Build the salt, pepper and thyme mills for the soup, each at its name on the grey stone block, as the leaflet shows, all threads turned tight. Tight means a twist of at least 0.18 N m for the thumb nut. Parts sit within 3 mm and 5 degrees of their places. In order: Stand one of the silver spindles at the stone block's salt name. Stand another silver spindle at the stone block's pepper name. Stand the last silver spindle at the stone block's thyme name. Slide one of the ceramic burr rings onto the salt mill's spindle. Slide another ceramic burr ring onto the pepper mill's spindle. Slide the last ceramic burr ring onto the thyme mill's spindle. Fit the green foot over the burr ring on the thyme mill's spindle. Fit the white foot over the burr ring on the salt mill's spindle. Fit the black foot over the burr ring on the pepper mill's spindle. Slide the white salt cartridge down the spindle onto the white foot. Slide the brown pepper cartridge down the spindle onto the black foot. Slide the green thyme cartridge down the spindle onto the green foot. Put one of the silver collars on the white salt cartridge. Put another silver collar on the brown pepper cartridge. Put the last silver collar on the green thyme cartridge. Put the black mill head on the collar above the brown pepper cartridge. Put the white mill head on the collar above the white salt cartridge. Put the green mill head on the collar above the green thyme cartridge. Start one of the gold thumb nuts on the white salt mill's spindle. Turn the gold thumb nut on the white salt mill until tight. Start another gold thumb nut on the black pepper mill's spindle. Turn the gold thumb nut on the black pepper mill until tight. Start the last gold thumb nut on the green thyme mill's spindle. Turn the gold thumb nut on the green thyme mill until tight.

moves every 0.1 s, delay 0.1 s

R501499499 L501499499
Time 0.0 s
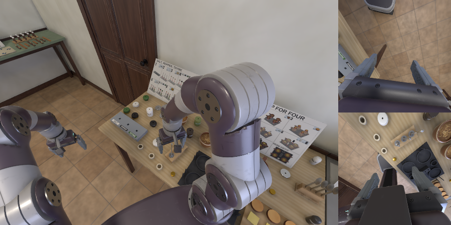C548 R507650332500600499593500538094e528539293 L387667336500600499407500462094e415564293 E478548

R503498501 L504499499500501500500
R507496504 L510499498500502500500
R515492510 L520499496500504500500
R524488517 L532499494500506500500
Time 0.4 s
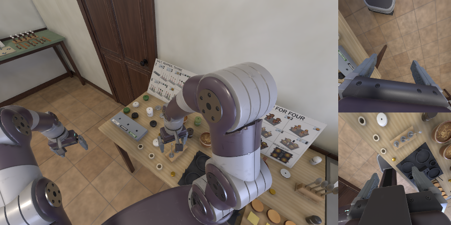C548 R509649333500600499593500538094e528539293 L390667336500600499407500464094e416563293 E478548

R532484522501500499500 L543499492500509500500
R538482525 L550498491500510500500
R543482520 L552498490500511500500
R547484510 L553499490500511499500
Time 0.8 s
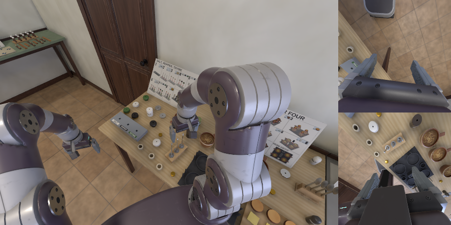C548 R522642343499600499593501538094e532538293 L408666333499600499403499477094e425558291 E478548

R548488496 L553499490500511499500
R546493483 L552499490500511499500
R542496475 L552499490500511499500
R537498474 L552499490500511499500
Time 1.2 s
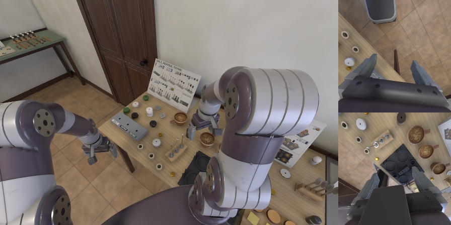C548 R541638340499600500593501538094e536537288 L429666329499600500400499493094e436553289 E478548

R528499478 L552500490500511499500
R518500485 L552500491500511499500
R509500492 L552499491500511499500
R504499496 L552499491500511498500
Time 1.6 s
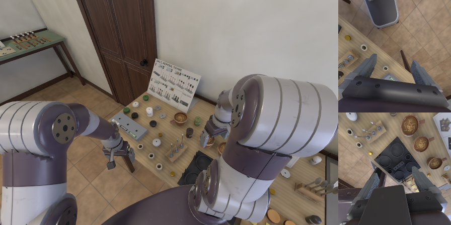C548 R551638333499600500593501538094e537536282 L451667325499600500400499509094e448551288 E478548

R501499498 L550500490500510498500
L545500491500509499500
L535499493500508499500
L523499495500505499500
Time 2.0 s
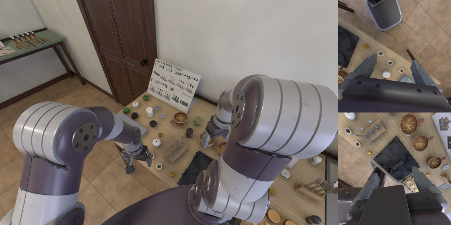C548 R551638333500600500593500538094e536536282 L471667321499600500403499523094e460551286 E478548

L512499497499503499500
hold
L500500500500500499500
hold
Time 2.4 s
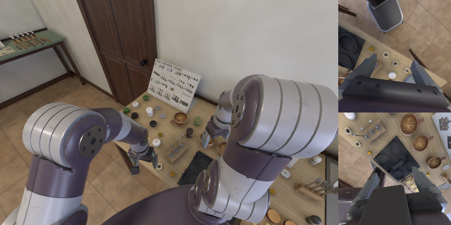C548 R551638333500600500593500538094e536536282 L475666321499600500404499527094e463551285 E478548

R499499499
L500499499
hold
R499498498 L500498498
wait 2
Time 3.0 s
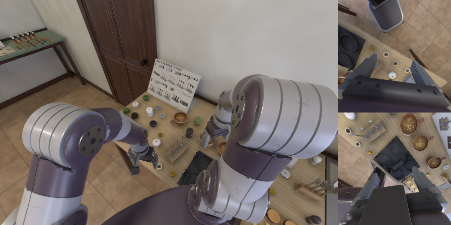C548 R551638332500600500593500538094e536536281 L475666320500600500404500526094e463551285 E478548

hold
hold
B501501497
B504503488
B508505476
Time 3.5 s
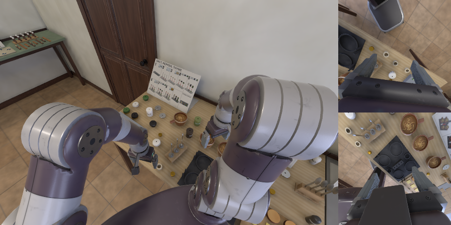C548 R551638332500600500593500538094e536536281 L475666320500600500404500526094e463551285 E478548

L498500500 B512507464
B515509453
B518512444
B521513435
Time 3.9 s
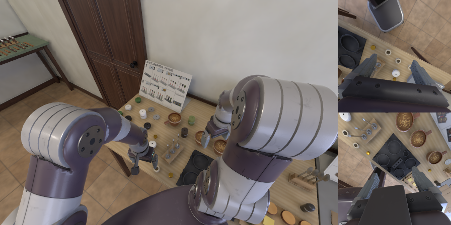C548 R551638332500600500593500538094e536536281 L475666321500600500404500526094e463551285 E478548

B524514428
B525515424
B526516421
B526515420
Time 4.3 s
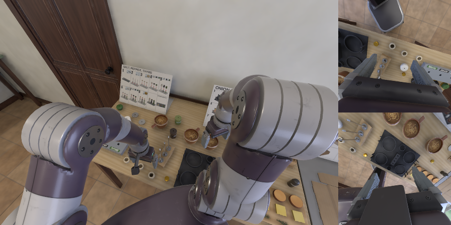C548 R551638332500600500593500538094e536536281 L475666321500600500404500526094e463551285 E478548

B526515422
B525515425
B523514430
B521512437
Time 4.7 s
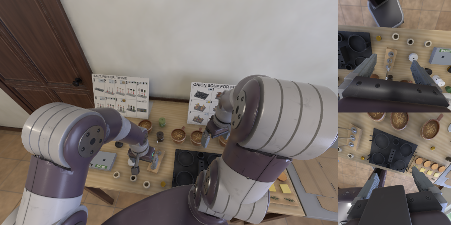C548 R551638332500600500593500538094e537536281 L476666320500600500404500526094e463551285 E478548

B518511445
B515509455
B511507466
B507505478
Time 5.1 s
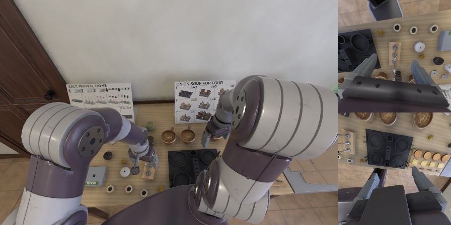C548 R551638332500600500593500538094e537536281 L476666320500600500404500526094e463551285 E478548

B503502490
hold
hold
hold
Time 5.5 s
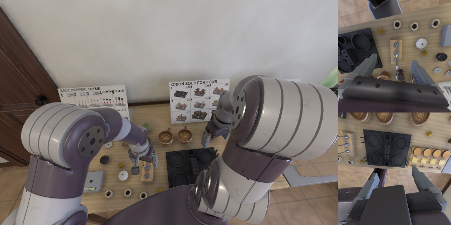C548 R551638332500600500593500538094e537536281 L476666320500600500404500526094e463551285 E478548

hold
hold
L498496499
L497493498500500500460
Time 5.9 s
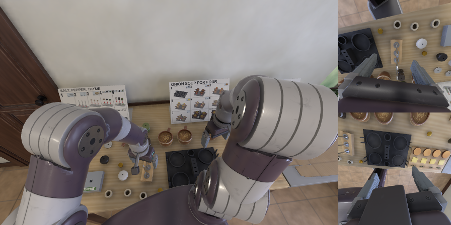C548 R551638332500600500593500538094e536536281 L475666320500600500404500526094e463551285 E478548

L496492498500499500460
L496493498500499500460
L497495498500500500476
hold
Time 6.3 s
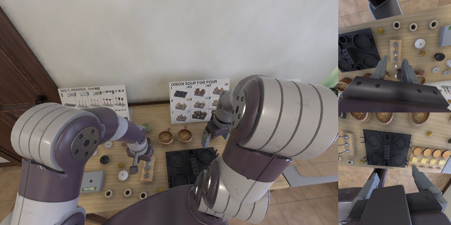C548 R551638332500600500593500538094e536536281 L474664320500600500403500526037e462549283 E478548

hold
hold
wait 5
L498504498
L497510496
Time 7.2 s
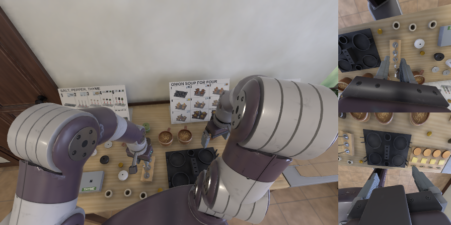C548 R551638332500600500593500538094e536536281 L474663320500600500403500526030e461549283 E478548

L496518496
L497525497
L499529499
L499529499
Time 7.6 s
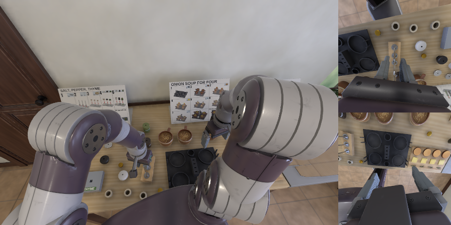C548 R551638332500600500593500538094e536536281 L473672319500600499403500526030e462553287 E478548

L499522499
L499514499501499499500
L500506498
hold
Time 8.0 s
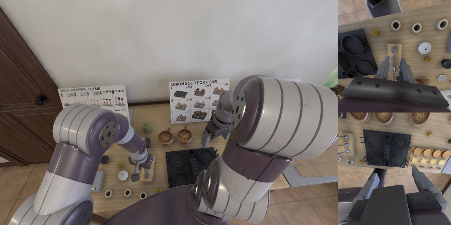C548 R551638332500600500593500538094e536536281 L473681319500600500403500525030e464559293 E478548

L499499499
L499499500500500500470
hold
hold
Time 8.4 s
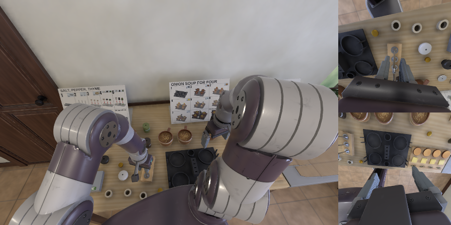C548 R551638332500600500593500538094e536536281 L473681319500600500403500525013e464559294 E478548

hold
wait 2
L500494499
L499485499
L498472498
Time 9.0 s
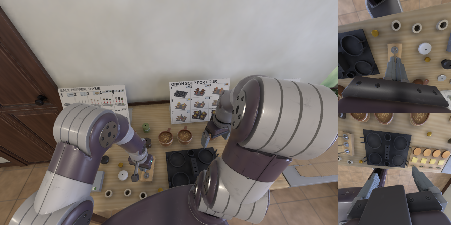C548 R551638332500600500593500538094e536536281 L473680319500600500403500525005e464559293 E478548

L496462498
L485457498
L471460499
L458473498500499500500
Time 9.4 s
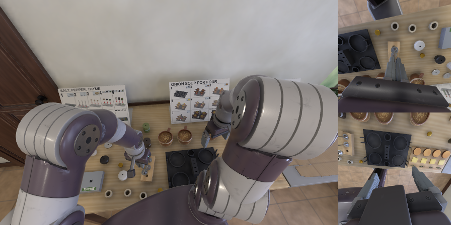C548 R551638332500600500593500538094e536536281 L470666319501600500403501525005e460550283 E478548

L449486498500498501500
L444495498
L444499498500498501500
L444500497500498501500
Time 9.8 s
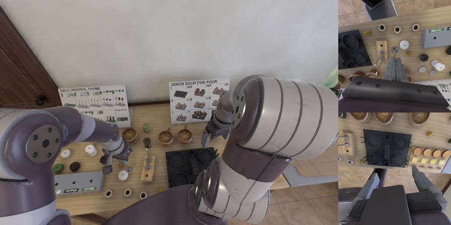C548 R551638332500600500593500538094e537536281 L451658319501600500403501524005e449545278 E478548

L444500497500498502500
L443500497500498502500
L443500497500498502500
L444499497500498501500
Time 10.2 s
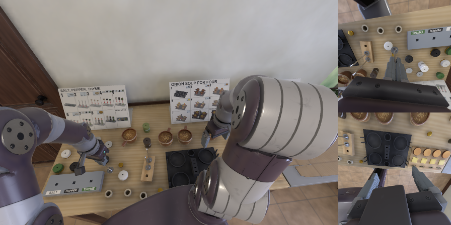C548 R551638332500600500593500538094e537536281 L428658318501600500402501521005e438546278 E478548

L444500497499498501500
L444500497500498502500
L445500497500498502500
L445499497500498501500
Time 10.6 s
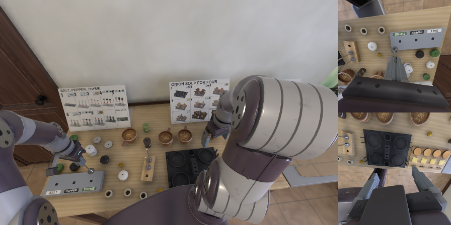C548 R551638332500600500593500538094e537536281 L405659317501600500402501518005e427549278 E478548

L444500497500498501500
L444500496500498501500
L445500497500498501500
L445503497
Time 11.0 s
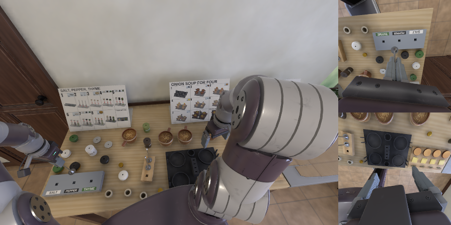C548 R551638332500600500593500538094e537536281 L382658317502600500401502516005e415554279 E478548

L448509497500498502500
L458519497
L470527498500498501500
L485525499
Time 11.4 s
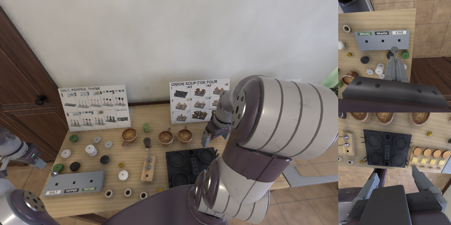C548 R551638332500600500593500538094e537536281 L361663316501600500401501513005e402563281 E478548

L495518499501499501500
L500509499
hold
hold
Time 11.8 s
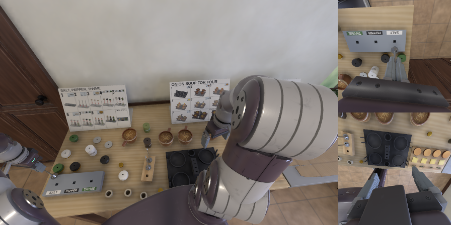C548 R551638332500600500593500538094e537536281 L357671316501600500401501512005e398569282 E478548

hold
hold
hold
L502499500
hold
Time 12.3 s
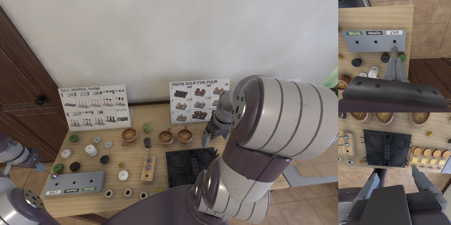C548 R551638332500600500593500538094e537536281 L357671316501600500401501512005e398569282 E478548

hold
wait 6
L501500495
L502503490500499501500
L502506484
